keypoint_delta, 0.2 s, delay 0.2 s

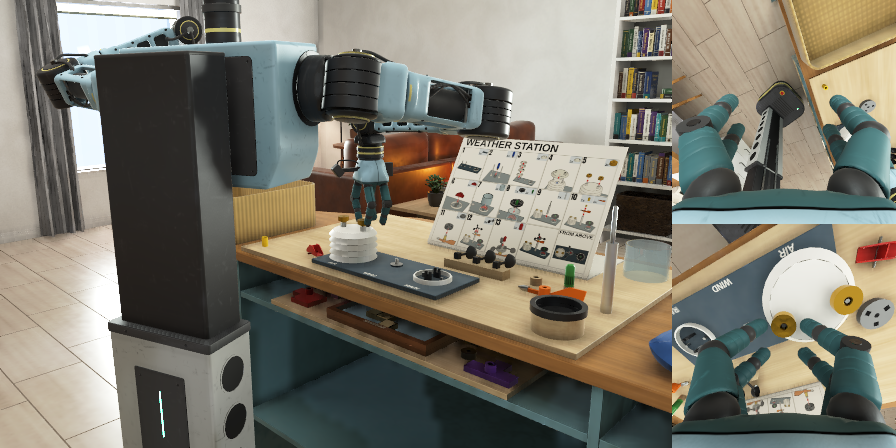R 73 309 1336, 0 100 -1, -35 1 94, 33, tips 19 -24 131, 19 24 131, -19 24 131, -19 -24 131. L -355 105 1517, 0 100 0, 94 0 33, 94, tips 19 55 131, 19 -55 131, -19 -55 131, -19 55 131. Base. Camera 1292, 0 23 97, 100 2 0

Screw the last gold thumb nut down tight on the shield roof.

R501502500499500507496499496t500500500i500501500m500500500r500500500 L500500500504500501496500498t500501500i500500499r500500500 B500500500
